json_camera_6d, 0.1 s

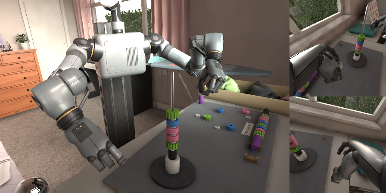R -86 164 490, 32 73 60, 60 33 -73, 30, tips 17 14 108, 27 78 109, 6 44 74, -13 40 67. L 219 -10 708, -38 88 29, -27 -40 88, 9, tips 16 -28 108, 25 -61 109, 6 -45 63, -13 -42 57. Base. Camera 489, -5 -94 -34
{"right": {"position": [-0.086, 0.164, 0.490], "rotation": [0.731, -0.595, 0.333, 0.602, 0.333, -0.726], "gripper": 0.030, "thumb": [0.017, 0.014, 0.108], "index": [0.027, 0.078, 0.109], "middle": [0.006, 0.044, 0.074], "ring": [-0.013, 0.040, 0.067]}, "left": {"position": [0.219, -0.010, 0.708], "rotation": [-0.886, -0.252, -0.389, -0.271, -0.399, 0.876], "gripper": 0.009, "thumb": [0.016, -0.028, 0.108], "index": [0.025, -0.061, 0.109], "middle": [0.006, -0.045, 0.063], "ring": [-0.013, -0.042, 0.057]}, "base": [0.000, 0.000, 0.000]}

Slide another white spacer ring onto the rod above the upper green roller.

{"right": {"position": [-0.086, 0.164, 0.490], "rotation": [0.731, -0.596, 0.333, 0.602, 0.333, -0.726], "gripper": 0.030, "thumb": [0.017, 0.014, 0.108], "index": [0.026, 0.078, 0.109], "middle": [0.006, 0.044, 0.074], "ring": [-0.013, 0.040, 0.067]}, "left": {"position": [0.192, -0.028, 0.666], "rotation": [-0.882, -0.247, -0.402, -0.286, -0.397, 0.872], "gripper": 0.000, "thumb": [0.018, -0.035, 0.105], "index": [0.025, -0.054, 0.106], "middle": [0.006, -0.045, 0.063], "ring": [-0.013, -0.042, 0.057]}, "base": [0.000, 0.000, 0.000]}
